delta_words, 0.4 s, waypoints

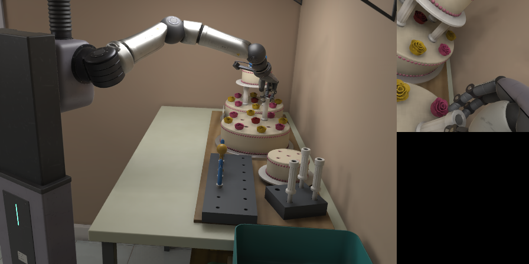R 263 369 1478, 1 100 0, 72 -1 69, 13, tips 12 25 104, 23 49 104, 4 53 105, -8 36 47. Base. Camera 547, 1 32 95, 100 -3 0

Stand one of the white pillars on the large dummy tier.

R down 2 tipaway 0 close 2t500499500i500501500m500500500r500500500 B500500500
